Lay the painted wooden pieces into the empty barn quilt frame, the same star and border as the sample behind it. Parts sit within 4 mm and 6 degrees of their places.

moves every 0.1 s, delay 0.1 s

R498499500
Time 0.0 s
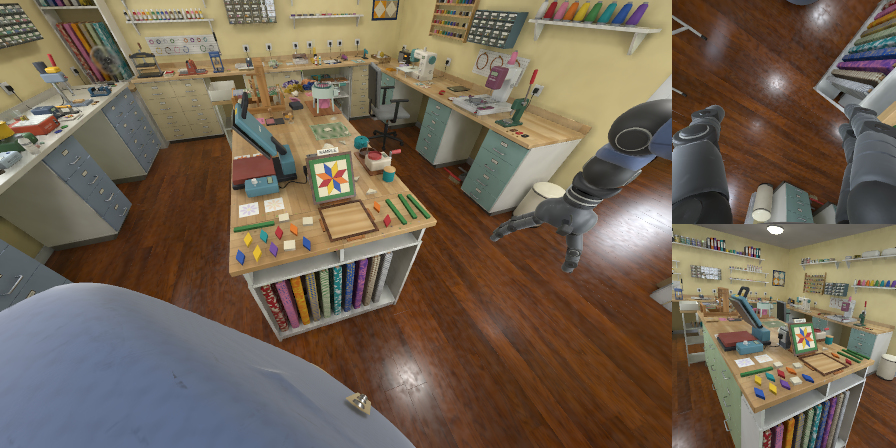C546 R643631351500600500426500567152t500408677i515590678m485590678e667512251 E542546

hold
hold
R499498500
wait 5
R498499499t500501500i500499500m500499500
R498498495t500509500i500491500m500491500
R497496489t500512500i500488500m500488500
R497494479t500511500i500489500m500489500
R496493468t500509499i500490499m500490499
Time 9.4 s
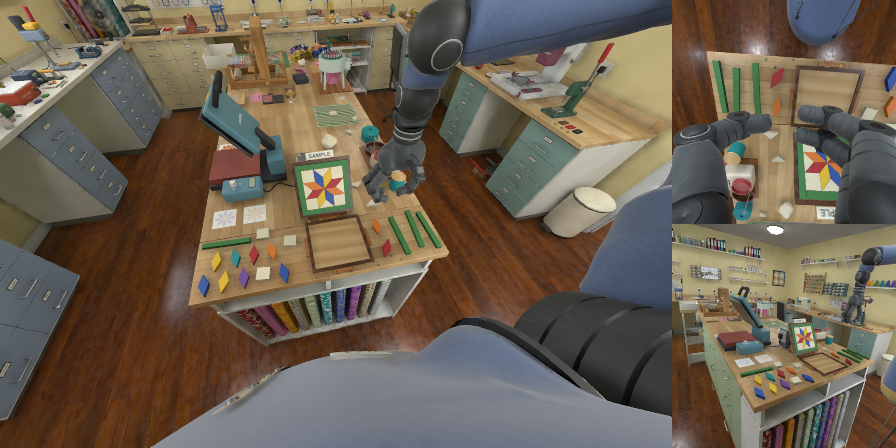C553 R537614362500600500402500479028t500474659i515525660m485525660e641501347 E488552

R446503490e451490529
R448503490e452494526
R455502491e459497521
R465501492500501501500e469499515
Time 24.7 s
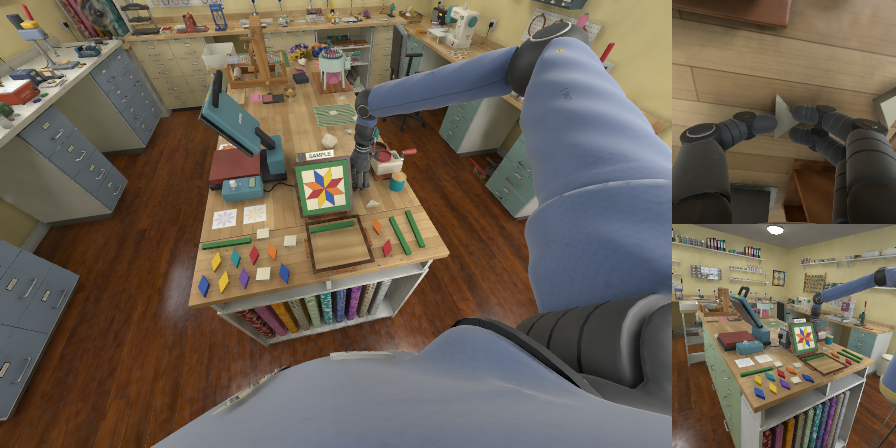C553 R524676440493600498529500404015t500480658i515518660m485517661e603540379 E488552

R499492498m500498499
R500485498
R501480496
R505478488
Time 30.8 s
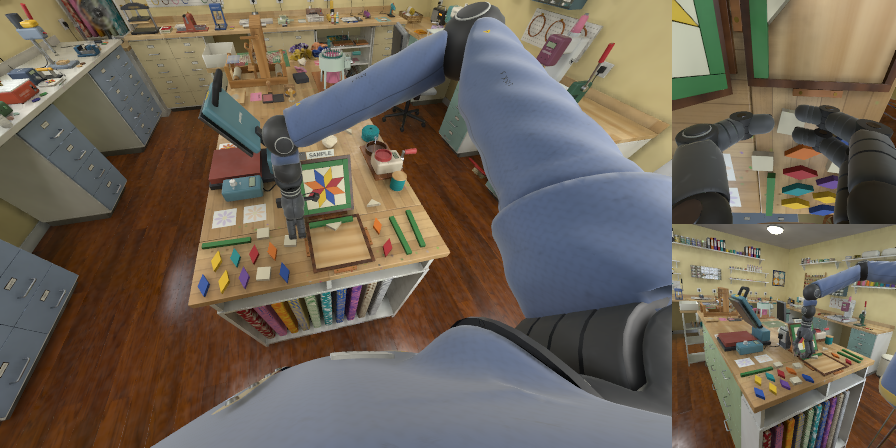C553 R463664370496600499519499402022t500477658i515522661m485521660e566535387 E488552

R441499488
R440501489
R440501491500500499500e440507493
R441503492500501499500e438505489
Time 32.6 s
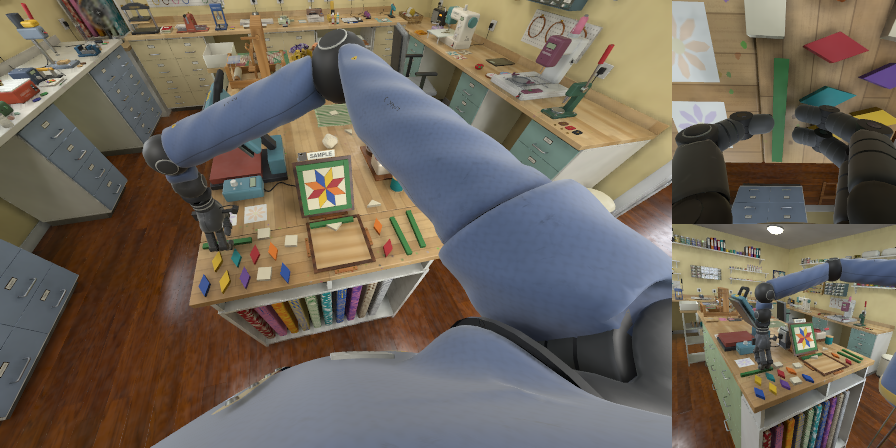C553 R405668362500600500517500401022t500477658i515522661m485521660e504542378 E488552

hold
hold
R499500500
R498502501501499500500
R498504501501499501500
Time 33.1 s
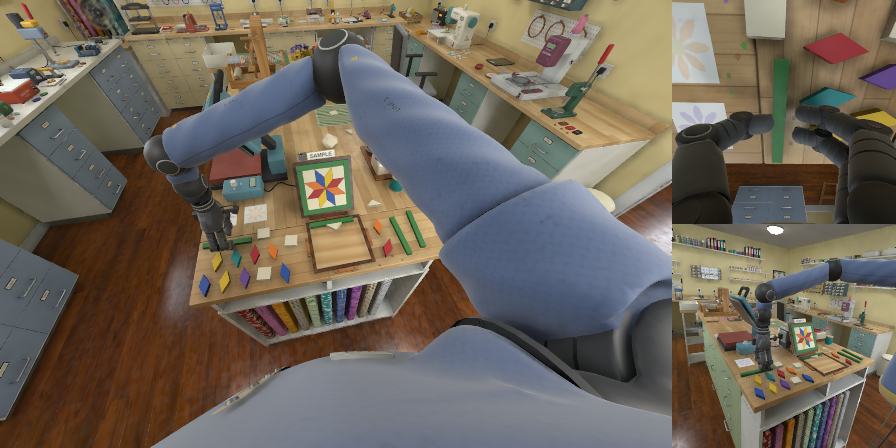C553 R405669363500600500517500401022t500477658i515522661m485521660e504542378 E488552

R498507502
R498510502
R498511500
R499509499501500501500
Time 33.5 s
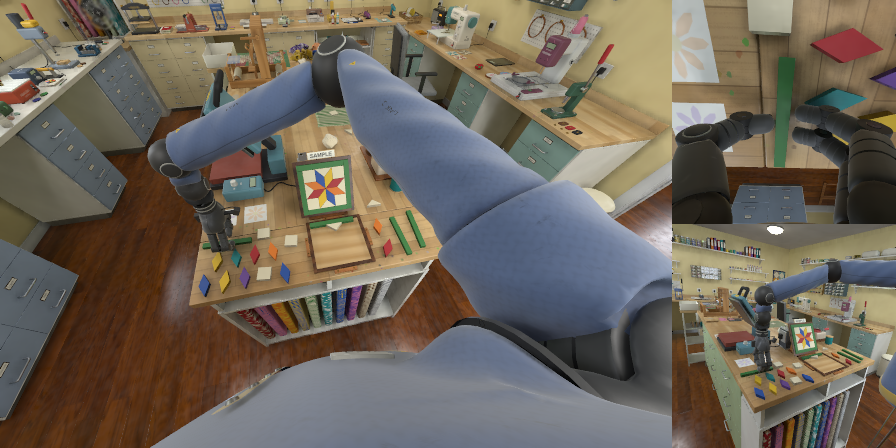C553 R404672364499600500517500402022t500477658i515522661m485521660e503545378 E488552

R500506498
hold
hold
hold
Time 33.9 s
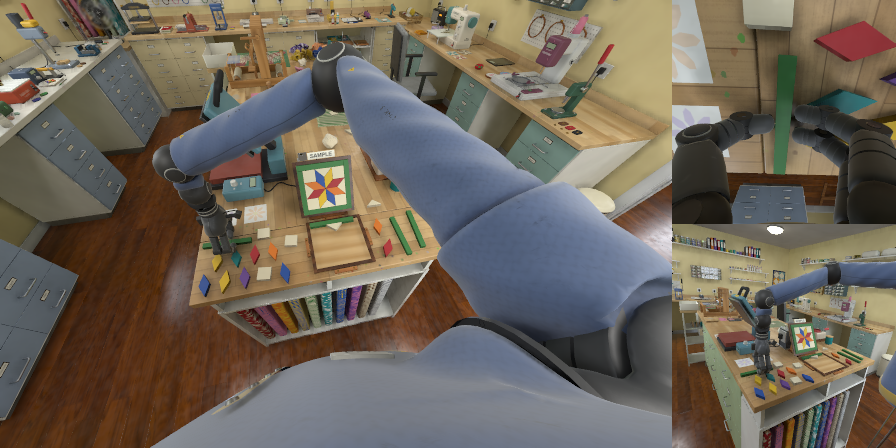C553 R404675364499600501517501402022t500477658i515521660m485521660e503547378 E488552

Rt500505500i500496500m500496500
R500500499t500506500i500495500m500495500
Ri500495500m500495500
Rt500504500i500495500m500495500
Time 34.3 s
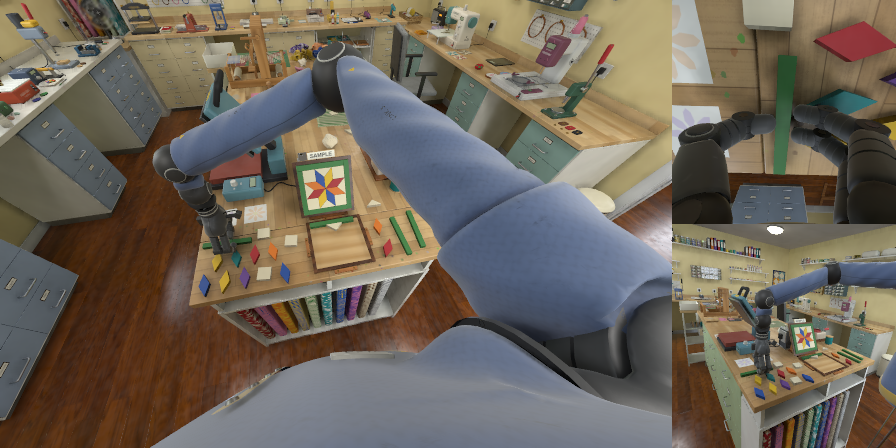C553 R404675364499600501517501402016t500480658i515519660m485519660e503547378 E488552

Rt500499500i500498500m500495500
Rt500499499i500499499m500499499
Rt500501498i500498498m500498498
hold
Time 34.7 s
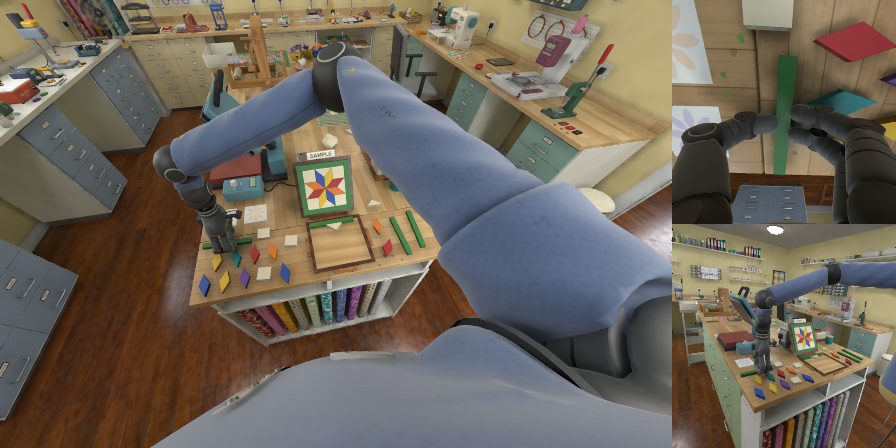C553 R404675364498600501517501402012t500481659i515516661m485516661e503547378 E488552

Rt500504498i500498499m500498499
R499495499t500504499
R500491499
R501486499
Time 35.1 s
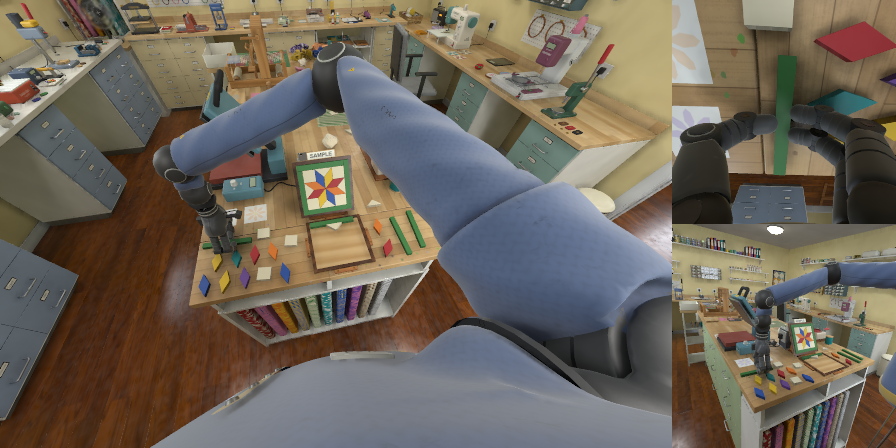C553 R404675364499600501517501402012t500481658i515516660m485516660e503547378 E488552

R503482499500502500500e504488501
R514482497500509499500
R528486496500516499500
R544493494500524500500e539496513
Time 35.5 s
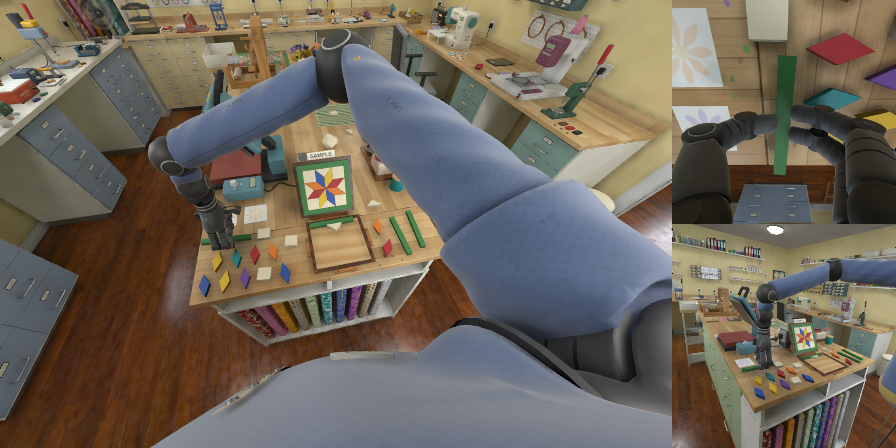C553 R406669364499600501514502401012t500481659i515516660m485516660e506542379 E488552

R557497493499530500500e546488513
R563499492499533499500e553495514
R564500492499535499500e557504513
R564501492499535499500
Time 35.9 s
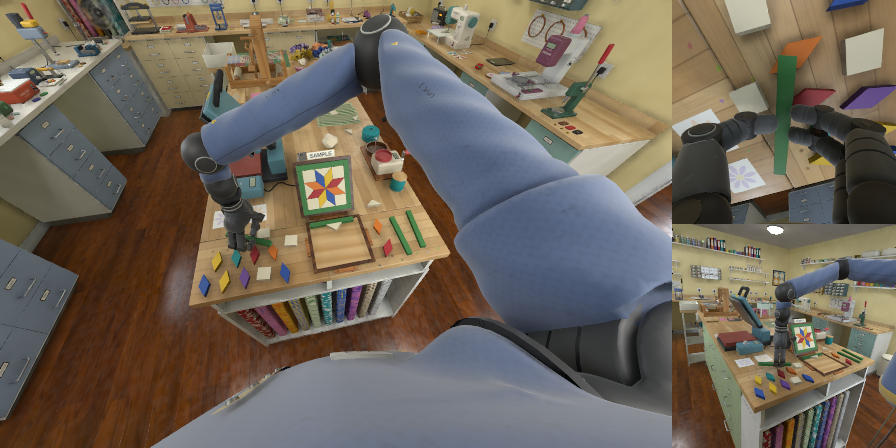C553 R430667361499600502469501405012t500481659i515516660m485516660e526539384 E488552

R564501492499535499500
R563501492499535499500e560507505
R563501491499535499500e555489501
R559500492499533499500e552487498
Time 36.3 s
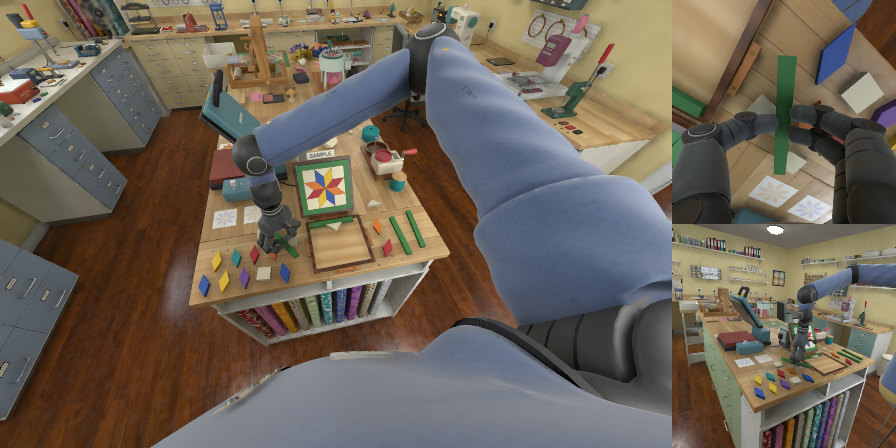C553 R458667357499600501424500435012t500481659i515516660m485516660e553542388 E488552

R552500492499529499500e551496497
R539500494499521499500
R523500497499513499500
R510500498499506499500
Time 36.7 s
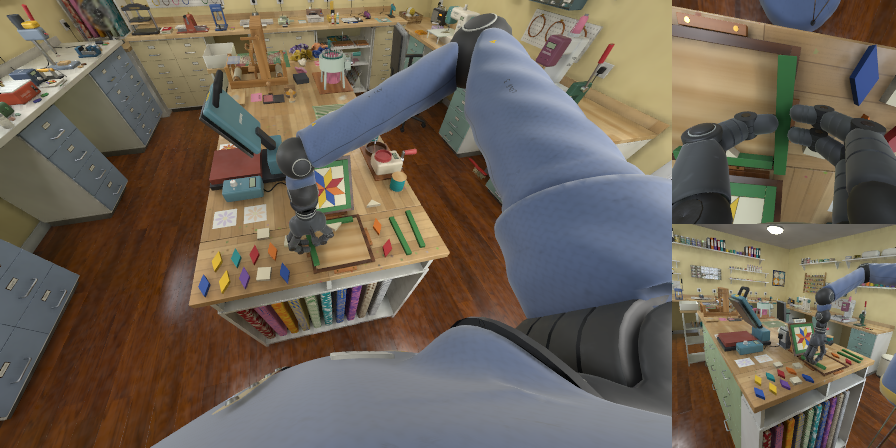C553 R481668355499600501404500473012t500481659i515516660m485516660e573539387 E488552

hold
hold
R499499499
hold
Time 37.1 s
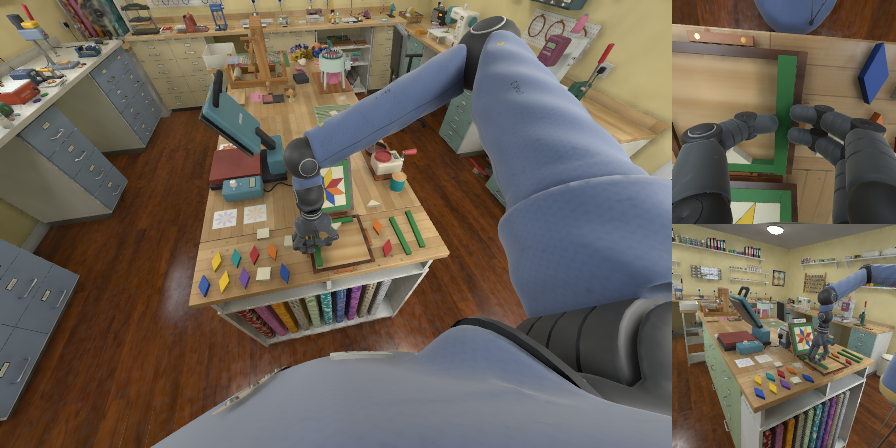C553 R484668354500600500402500478012t500481659i515516660m485516660e576539386 E488552

R499502499501500499500
R499504500502500499500
R498506500502500500500
R498507499
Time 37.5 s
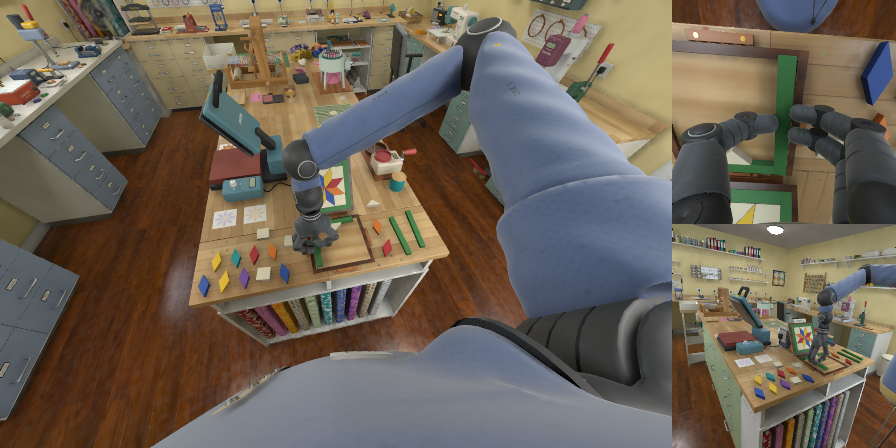C553 R484669354501600501402501478012t500481659i515516660m485516660e574540387 E488552

R499506500501500500500
R499504501
R499503501
R499502500
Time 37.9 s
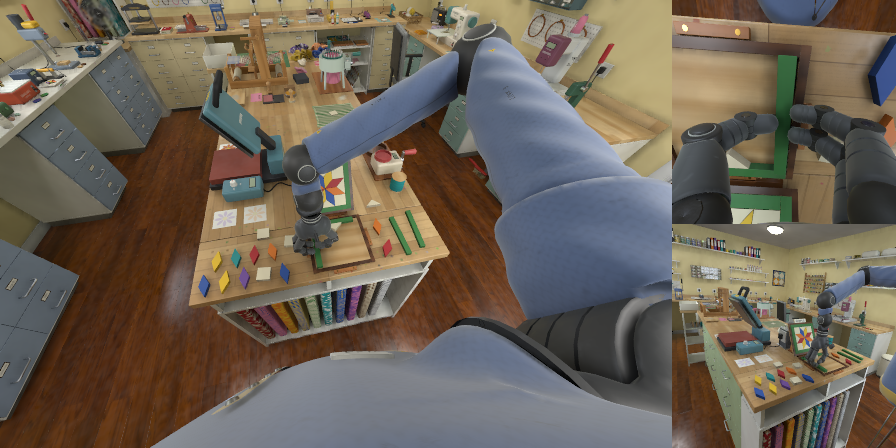C553 R483672355501600502402501478012t500481659i515516660m485516660e574542387 E488552

R498502499
R498502499
R498502499
R498501499
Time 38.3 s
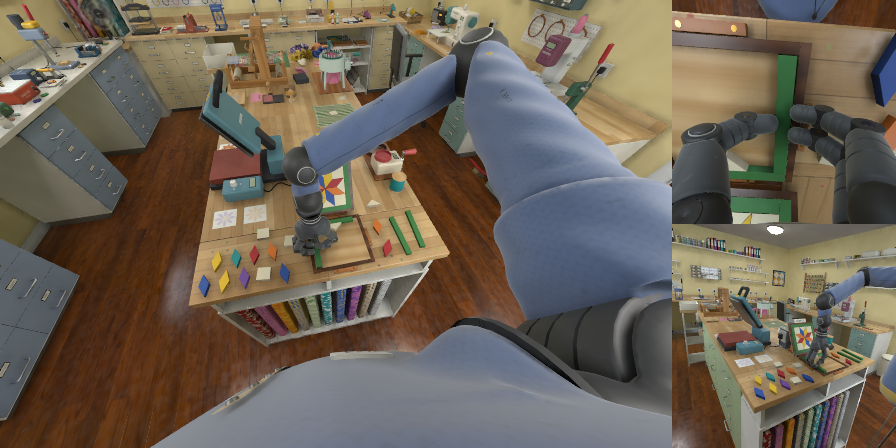C553 R483674355501600502402501478012t500481659i515516660m485516660e573544387 E488552

hold
R498499499
hold
hold
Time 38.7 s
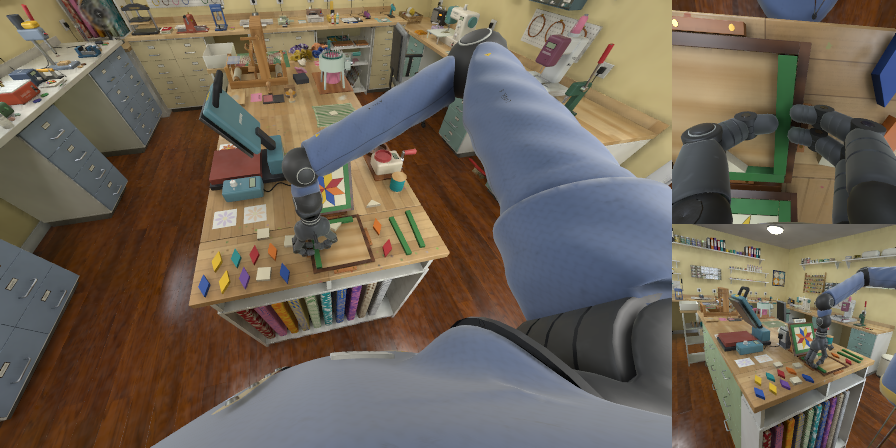C553 R482674355501600502402501478012t500481659i515516660m485516660e573544387 E488552

Rt500503498i500498499m500498499
Rt500501500i500499500m500499500
Rt500499500i500501500m500501500
Rt500498500i500502500m500502500
Rt500496500i500504500m500504500
Rt500497500m500504500
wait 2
